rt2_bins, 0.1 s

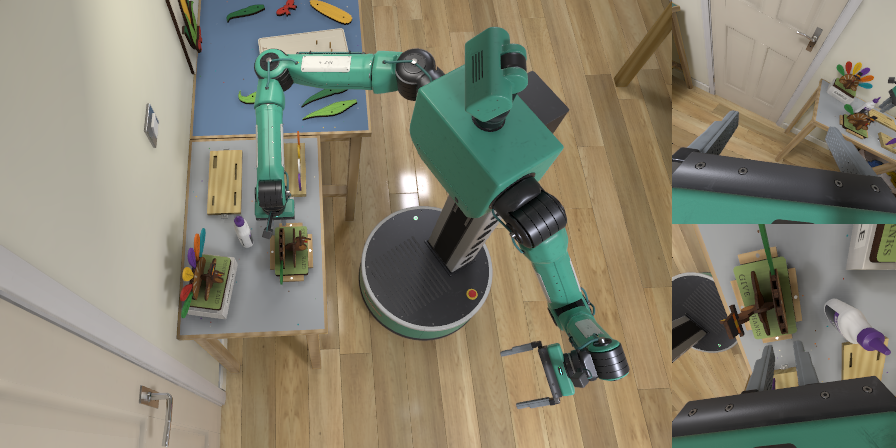R 558 -206 188, -2 -3 -100, 87 -50 0, 24. L 319 521 403, 82 -35 -45, -29 -94 20, 110. Base. Camera 776 442 1734, -22 -33 -92, -85 53 1

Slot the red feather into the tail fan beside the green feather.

0 119 112 130 140 122 128 198 128 128 128 128 128 128 0 128 128 128
